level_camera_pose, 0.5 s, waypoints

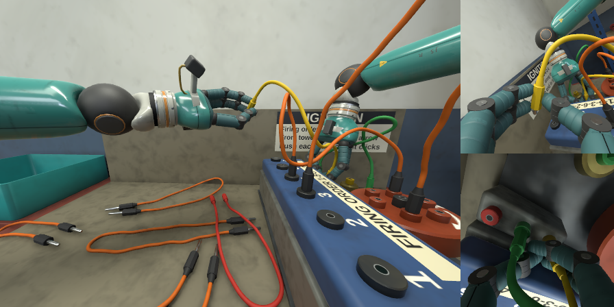R 230 146 367, -24 97 -9, 50 5 -86, 0, tips 0 -2 140, 12 -3 140, -12 12 145. L 36 -17 338, 89 -3 45, 38 58 -72, 8, tips 0 13 145, 12 -11 147, -12 -14 147. Base. Head -4 13. Camera 1072, 0 23 97, 100 0 0
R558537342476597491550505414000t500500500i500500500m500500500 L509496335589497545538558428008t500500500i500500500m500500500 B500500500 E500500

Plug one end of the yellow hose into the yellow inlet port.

R558537342476597491551504414047t500469508i500542509m500511503 L509496335589497545538558428000t500490496i500511496m500508497
